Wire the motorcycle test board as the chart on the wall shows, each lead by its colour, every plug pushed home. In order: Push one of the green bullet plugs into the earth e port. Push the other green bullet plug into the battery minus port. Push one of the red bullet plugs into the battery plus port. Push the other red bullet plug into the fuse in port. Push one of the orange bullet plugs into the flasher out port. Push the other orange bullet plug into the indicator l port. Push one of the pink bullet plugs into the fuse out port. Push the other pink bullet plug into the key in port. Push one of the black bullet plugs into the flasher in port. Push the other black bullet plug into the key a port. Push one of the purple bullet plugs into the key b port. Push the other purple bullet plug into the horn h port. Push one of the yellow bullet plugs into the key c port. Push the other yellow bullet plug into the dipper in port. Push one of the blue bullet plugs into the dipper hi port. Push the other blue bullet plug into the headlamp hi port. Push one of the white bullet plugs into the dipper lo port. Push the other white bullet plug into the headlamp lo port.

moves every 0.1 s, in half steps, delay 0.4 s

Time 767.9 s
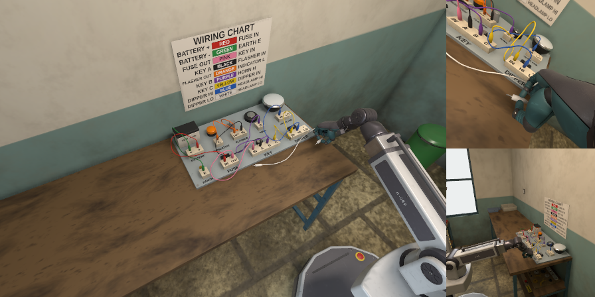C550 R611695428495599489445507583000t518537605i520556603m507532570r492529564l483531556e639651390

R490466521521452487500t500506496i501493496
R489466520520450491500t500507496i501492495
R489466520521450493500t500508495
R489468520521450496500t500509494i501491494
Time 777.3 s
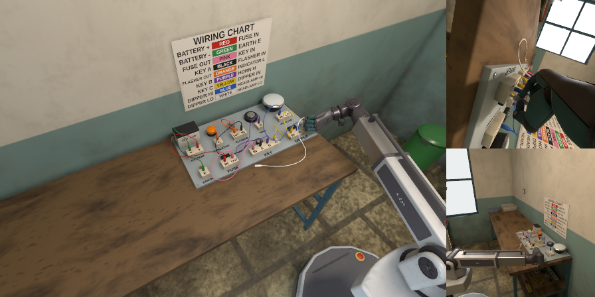C550 R595693456423541549447501415000t517537605i520556603m507534578r492530570l483531562e650670431

hold
hold
R501502501501500501500t501504498i501495497
R503502500t501507496i501492495m500499498r500500497l501500500
Rt502510494i502490493m500499496r500499496l501500498
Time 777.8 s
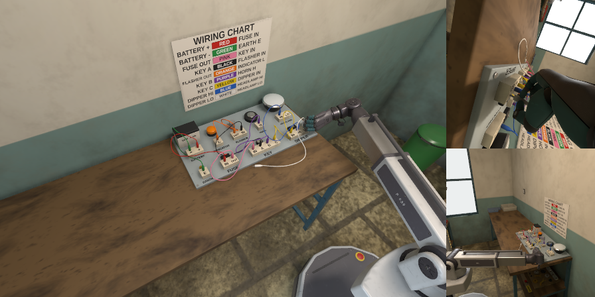C550 R595693456423541549447501415000t516537605i520556603m507534578r492530570l483531562e649670431

Rt501506496i501493496m500499496l501500497
R501500499t501505497i501495497m500499496r500499496
Rt501506496i502494496m500500496r500500496l500500498
R501502501t500505497i501494496
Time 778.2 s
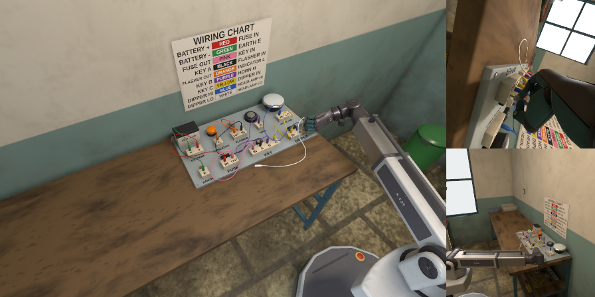C550 R595693456423540549447502415000t516537605i519556603m507533577r492530569l483531562e650670431

R500502503r499500497
Rt501505497
R497502500l501501500
Rt501504497m500500499
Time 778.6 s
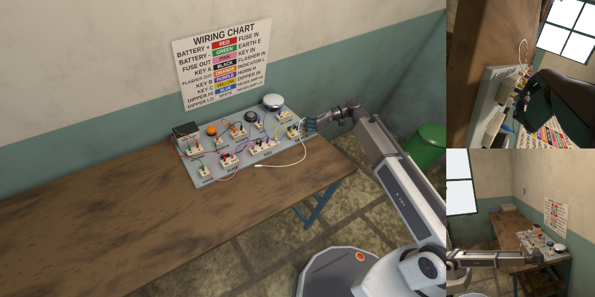C550 R596693455423540549447502415000t517537605i520556603m507533571r492529566l483530558e650670431

Rt501505497
R500504500t501506496i502493495
R503504500t501508495i502491494
R501504501t501509494i502490493
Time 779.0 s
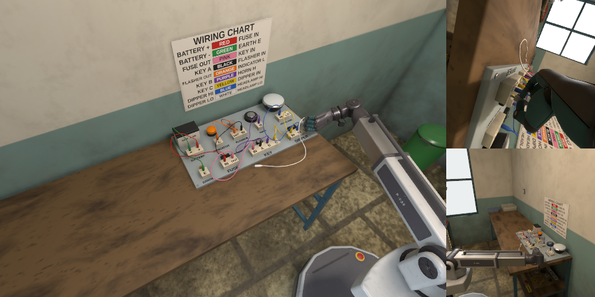C550 R596693455423540549447502415000t516537605i519556603m507533570r492529564l483531557e650671431

Rt502510494
Rt502511493i501489492
R499504501
hold
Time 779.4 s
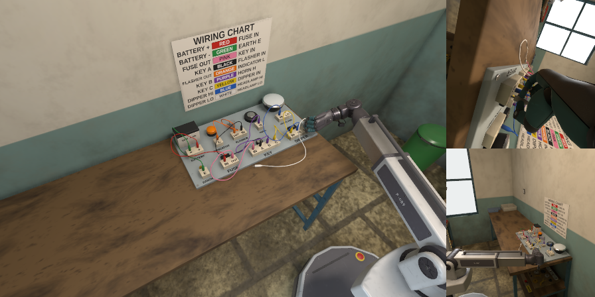C550 R596694455423540549447502415000t516537605i521556603m507533570r492529564l483531557e650671431

hold
hold
hold
Rt503518488i503483487m500500501l501500501
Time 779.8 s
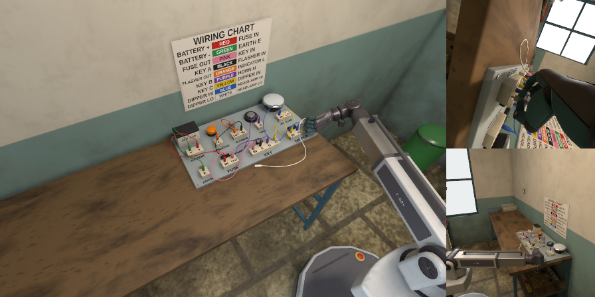C550 R596694455423540549447502415000t516537605i520556603m507533570r492529564l483531557e650671431

Rt504524481i504479480
Rt505525480i505478479
Rt505526479i505477478
R497506500m500500499
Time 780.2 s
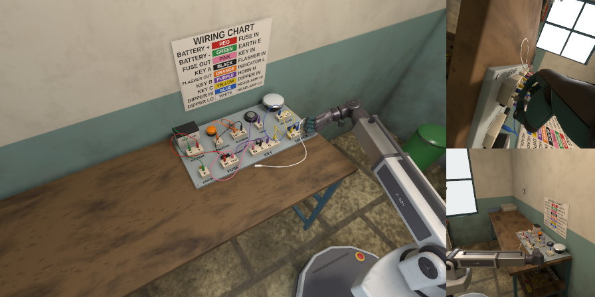C550 R596694455423540549447502415000t516537605i521556603m507533570r492529564l483531557e650671431

R497510500i506478478
R497512500
R497514503
R497516503
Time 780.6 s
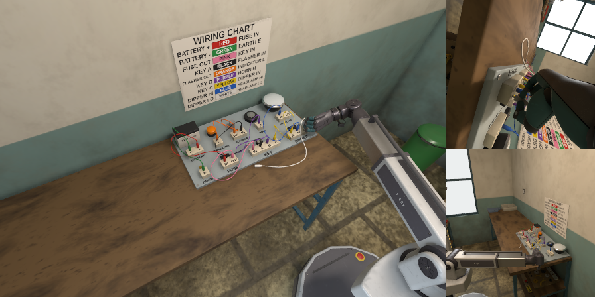C550 R596694456423540549447502415000t516537605i520555603m507533571r492529564l483531557e650671431

R496516501
R494516503
R494518503
R493518504t507526478i506478479l501500500
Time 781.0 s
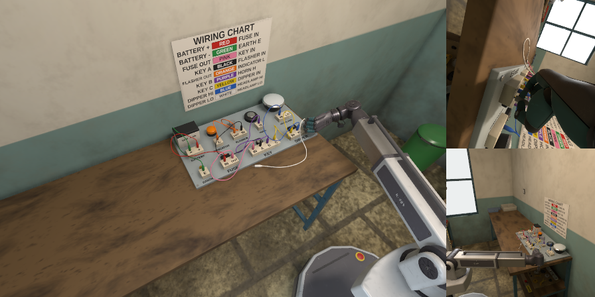C550 R596696456423540549447502415000t514538605i519555603m507533570r492529564l483531557e650672431

hold
R493516504501500499500
hold
hold
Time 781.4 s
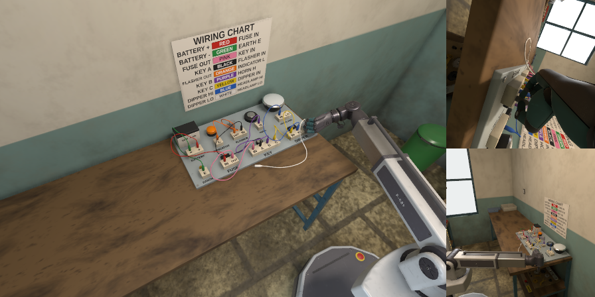C550 R596697455423540549447502415000t514538604i519556603m507533570r492529564l483531557e650674431

R496508501t508524481i506479481
R497502500499500499500t507521485i505482485r500500498
R499500501494500492500t506516489i503485489m500499499l500500499
R497498500491500486500t505512492i502489492
R497496500489500480500t505509495i502492495
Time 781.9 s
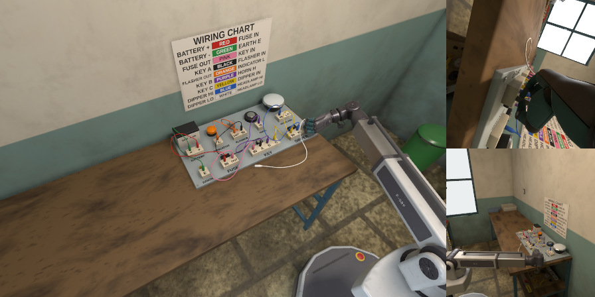C550 R596697456423540549447502415000t513538604i519556603m507533570r492529564l483531556e650674431

R497494500489500480500t504507496i501493496l501500501
R499496501491500486500t502506496i499494496m500501500
Rt501505496m500501501
Rt501505497i500495497r500501500l501500502
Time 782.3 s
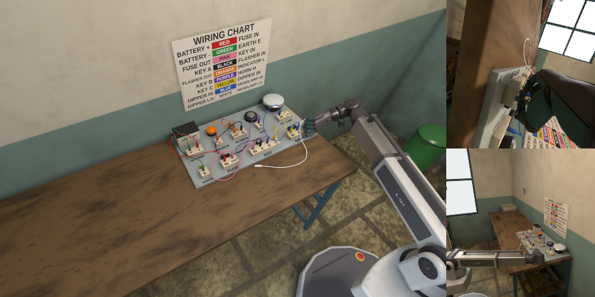C550 R596696456426548547447502415000t515538604i520556604m507532569r492528563l482531555e649671432

Rt501504497i501496498m500500502r500501501l501500503
Rt500503498i500497499l501500502
Rt500501499i500499499m500500501r500500499l500500499
Rt500499500i500501500m500500499
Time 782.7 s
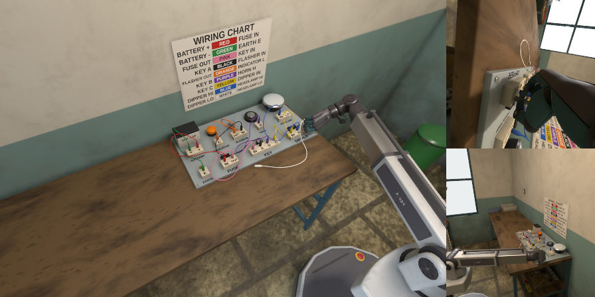C550 R596696455430556545448502415000t516537605i519556603m507532569r492529563l483531556e647666433

hold
Rt500499500i500501500
Rt500499500
R499500501t500496501i499503501
Rt499493500i498508502m500501505r499500503l500500502
Rt500493499i498509502m499501509r499501506l500500508
Rt500498499i499505501m499501507r499500505l500499509
R503500500t501501499i500501500m499502510r500502510l500501507
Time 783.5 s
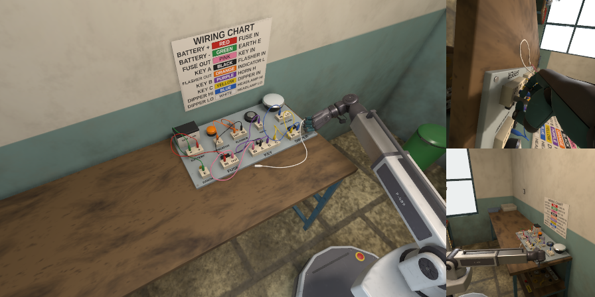C550 R596696455430556545447502415000t517535605i519558603m507532570r492529563l482531556e646666433

R511494494t501502500m500502507
R521482487497500497500m500502507r500502506l501501502
R531460480496500493500t500501500m500501503l500501506
R535438479494500492500i500499500m500501503
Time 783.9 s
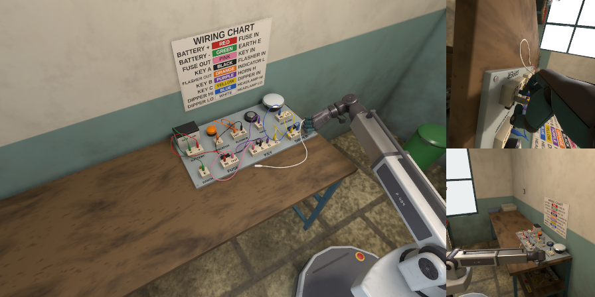C550 R596696455430556545447502415005t517529604i518566605m507533578r492529570l482530563e646666433

R525428486493500490500r500500501
R513432493493500490500
R504458499
hold
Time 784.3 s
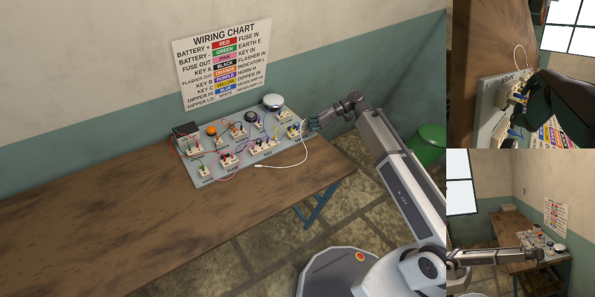C550 R601690452432559544447503415005t517531604i518565605m507535585r492531577l482531568e649662431

hold
hold
R501498490499516499500
R501494479499534499500
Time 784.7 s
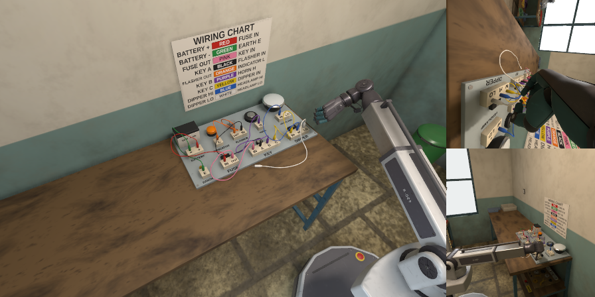C550 R604679450436564542447502415004t517531604i518565605m507536587r492532578l482532570e651648430

R500490469499546499500
R499488465497554497500
R499486462497558497500
R499488465497558497500
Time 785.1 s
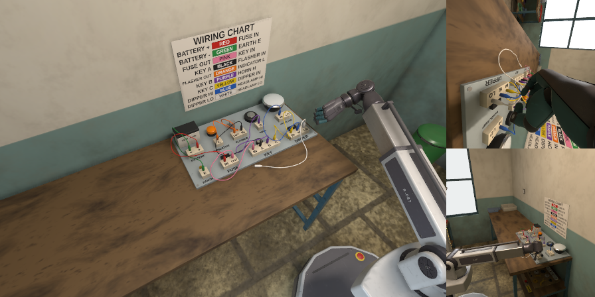C550 R604679449439565546441502419004t517531604i518565605m507536587r492532578l482532570e651648428

R494492463494556497500
R487496465490556496500
R477500466486556497500
R470506470484556499500
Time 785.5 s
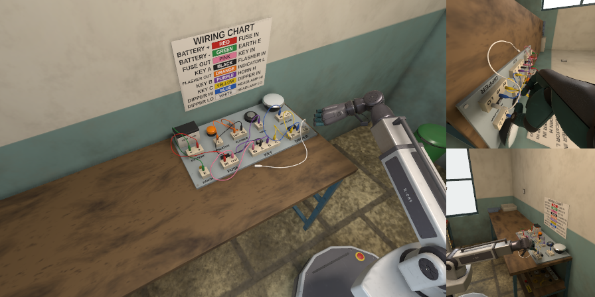C550 R605676442463567565414502449004t517531604i518565605m507536587r492532578l482532570e649646406

R463510472480554500500
R462512473479554501500
R462512470479554504500
R463512466479554507500
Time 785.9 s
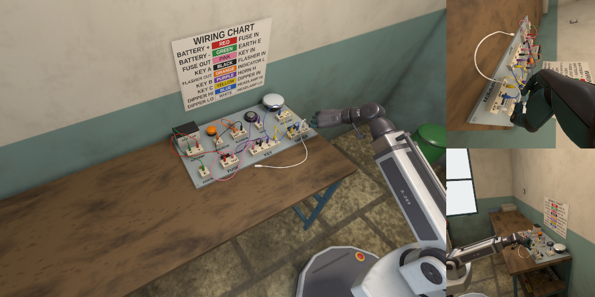C550 R602676435493573568401502488004t517531604i518565605m507536587r492532578l482532570e640644386

R463512463480554509500
R465512462479554510500
R466512460477552514500
R463514460476550518500
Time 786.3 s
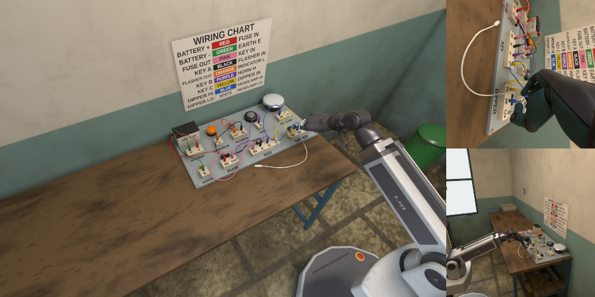C550 R595679428517583553404501528004t517531604i518565605m507536587r492532578l482532570e626643376

R459516465476548521500
R455518469475546526500
R452518472476544530500
R452518475479544533500
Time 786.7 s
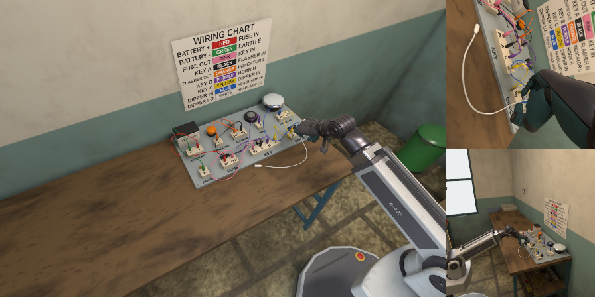C550 R587682418526592531422501563004t517531604i518565605m507536587r492532578l482532570e613643370

R449518475482544535500
R448520476483544537500
R445522476487542538500
R443528475490542538500
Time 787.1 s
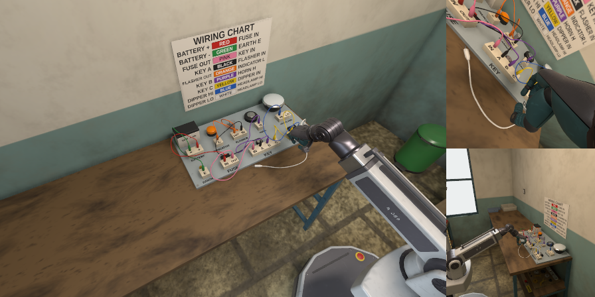C550 R578685411516598510444501583004t517531604i518565605m507536587r492532578l482532570e604643367

R433538473493540538500
R428546473496534538500
R435546478497526531500
R450538485499518521500
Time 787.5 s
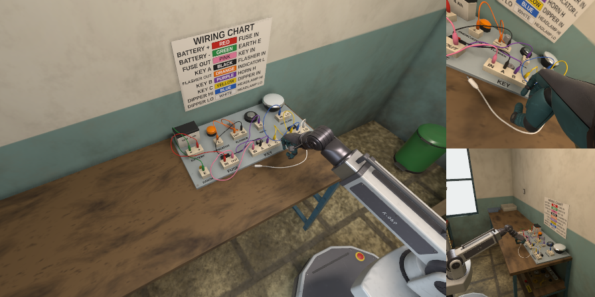C550 R564690405486599497477500597004t517531604i518565605m507536587r492532578l482532570e598647364

R470524493500510511500
R486512497
R496504501
hold
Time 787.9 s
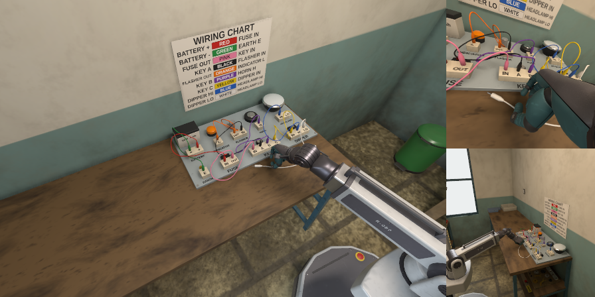C550 R549699399463593500500500600004t517531604i518565605m507536587r492532578l482532570e590658356

hold
hold
hold
R503500503
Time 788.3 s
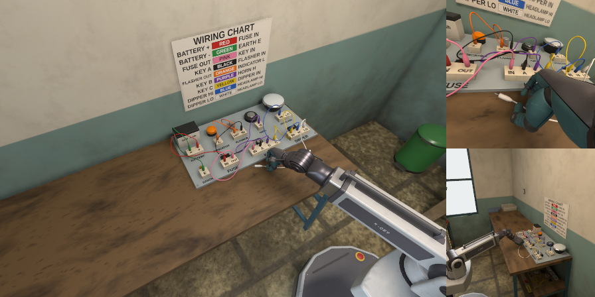C550 R546702399460592501503500600004t517531604i518565605m507536587r492532578l482532570e587661355

R504498504
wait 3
R487506504501500501500
R473512507
R465516510501500501500
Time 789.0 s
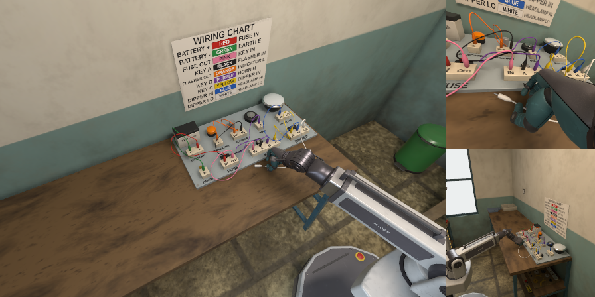C550 R546702399460592501503500600004t517531604i518565605m507536587r492532578l482532570e588661355

R467516510
R480518506501500501500
R490520501
R496518499
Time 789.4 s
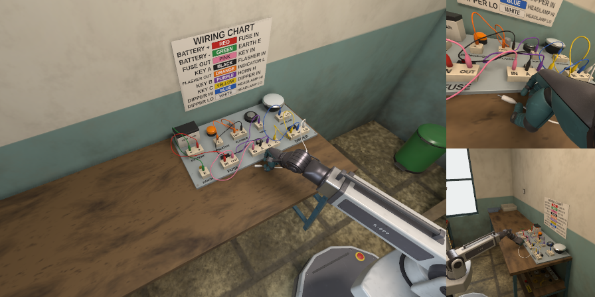C550 R542703400460591502503499600004t517531604i518565605m507536587r492532578l482532570e585662355

R500514497
R501510493
R501506490
R501504490
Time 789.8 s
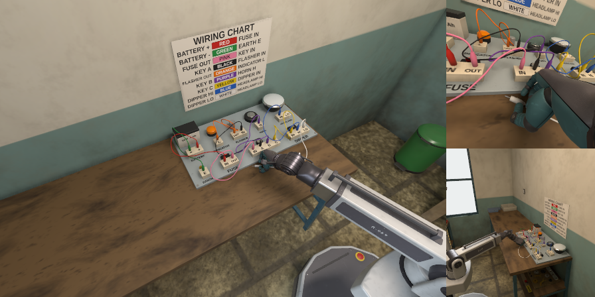C550 R538707400459591503503498600004t517531604i518565605m507536587r492532578l482532570e581666356

R500502492
R500500494
R500500497
hold
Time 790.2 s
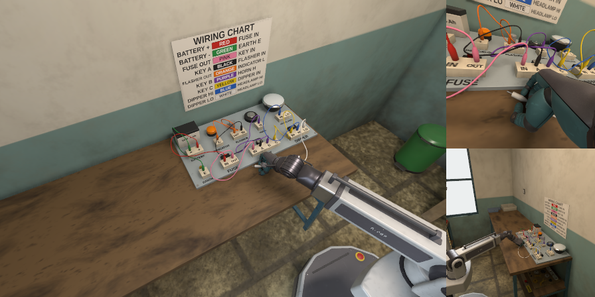C550 R538709398459591503503498600004t517531604i518565605m507536587r492532578l482532570e581668355

hold
R501500501
hold
hold
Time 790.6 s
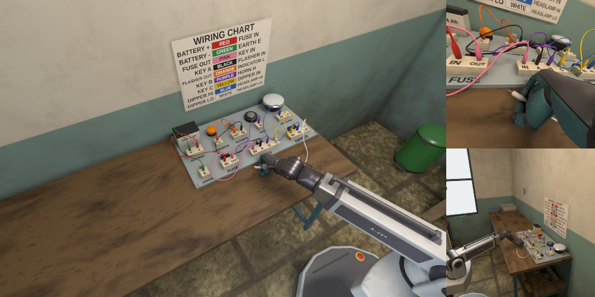C550 R538709397459591503503498600004t517531604i518565605m507536587r492532578l482532570e581668353

hold
R497502506497514500500
R494504511497526500500
R494510508497520500500
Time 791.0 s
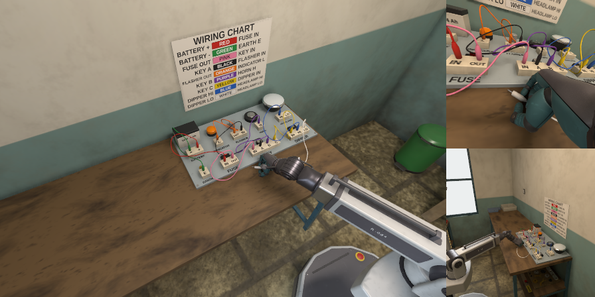C550 R538709397459591503503498600004t517531604i518565605m507536587r492532578l482532570e581668353

R497516506500510500500i500501500
R497516503t500501501i500499500
R499516501499502499500t500504501i500496500
hold
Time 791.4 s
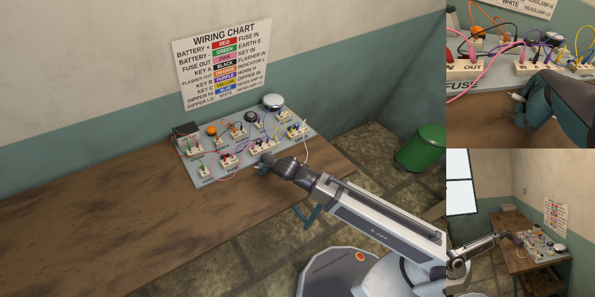C550 R537710398459591506514499599003t517531604i518564605m507536587r492532578l482532570e578668353

Rt499504502
Ri500497501
Rt499502502i500497501
Rt499498501i500500501
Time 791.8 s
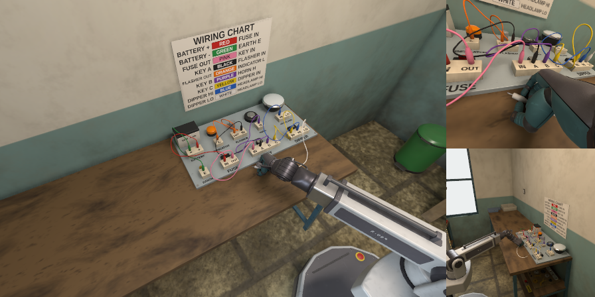C550 R537710398460591507517500598001t518533602i519561603m507536587r492532578l482532570e576668353

R499514504t499501500i500498499m500499497r500499497l501500498
Rt499502500m500498496r500499496l502499496
Rt499503501i500497500m500498496r500499496
Rm500498496r500499496l502499496
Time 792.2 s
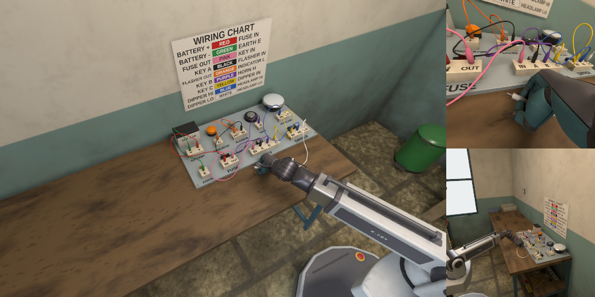C550 R537710398460591507517500598000t519535602i519558603m507536587r492532578l482532570e576668353

Rm500498496r500499496l501499496
Rm500498496r500499496l501499496
Rt499502500i501495499m500499496r500499496l501500496
R499510504t499506498i501492497m500499496r500499496
